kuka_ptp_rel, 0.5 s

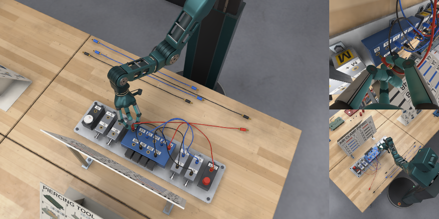R joints 22 32 79 7 -109 -68, 596 -84 90, 49 55 -68, 45 51 73, 21, tips 0 30 106, 12 7 152, -12 7 153. Torso joints 690. Base. Camera 975 245 1233, -40 -19 -90, -46 89 2

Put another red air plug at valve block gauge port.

PTP_REL {A1 -0.06, A2 -0.10, A3 -2.19, A4 -0.20, A5 1.92, A6 -0.48}
GRIP(6.5)
